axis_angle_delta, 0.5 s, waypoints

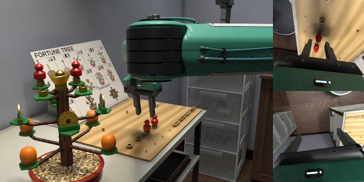R 410 -408 342, 0 0 -100, 0 100 0, 110. L 552 150 91, -2 -20 -98, 100 -6 0, 39. Base. Camera 185 998 431, 41 -87 -28, -91 -42 -1

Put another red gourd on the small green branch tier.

right position: 0.0 0.0 0.0; rotation: -0.30 -0.94 -0.13 0.1
left position: -0.1 -1.4 -1.2; rotation: -0.83 -0.06 -0.55 0.3
base: 0.0 0.0 0.0
